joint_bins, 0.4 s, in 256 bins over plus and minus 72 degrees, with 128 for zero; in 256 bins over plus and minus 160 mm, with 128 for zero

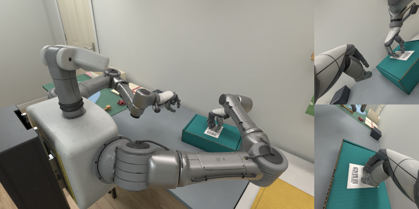R joints 65 55 -54 93 100 -64 -31, 693 -187 100, 0 0 -100, 26 97 0, 20, tips 15 32 134, 24 68 135, 7 68 135, -11 69 131. L joints 76 43 -83 136 8 -93 99, 580 0 201, 51 -11 -85, -83 18 -53, 6, tips 16 -34 134, 17 -66 135, 7 -47 80, -11 -43 71. Torso joints 641. Base. Camera -111 -499 724, 63 58 -51, 68 -73 1

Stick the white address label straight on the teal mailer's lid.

124 136 130 143 127 130 135 50 128 128 128 129 129 128 127 128 128 128 128 128 128 128 128 128 128 128 128 15 128 128 128 128 128 128 128 128 128 128 128 128 128 128 128 128
